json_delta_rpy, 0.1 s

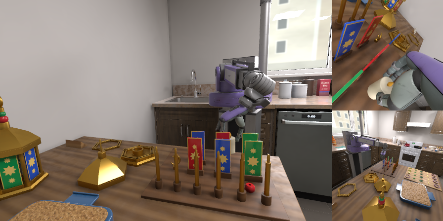R 569 184 952, 0 0 -100, 48 -88 0, 32, tips 16 23 122, 21 69 123, 4 70 123, -12 64 120, -28 65 108. Base. Camera 1231 412 1200, -76 -62 -19, -62 78 -6

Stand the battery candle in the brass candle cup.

{"arm": {"position": {"x": 4.5, "y": -23.9, "z": 1.3}, "rotation": {"roll": 0.2, "pitch": 0.4, "yaw": 2.3}, "grip": 0.18}}
